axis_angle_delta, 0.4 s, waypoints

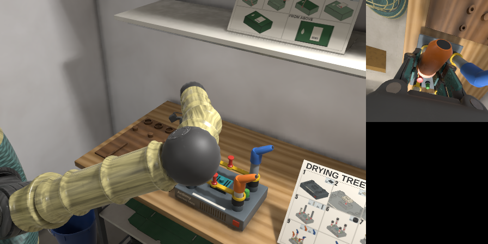R 634 -397 228, 0 1 -100, 100 -6 0, 38. Camera -210 -932 988, 70 47 -54, 56 -83 0

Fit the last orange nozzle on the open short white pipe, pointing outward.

position: -0.2 -0.7 -1.5; rotation: -0.16 0.07 0.98 2.3; gripper: 3.0
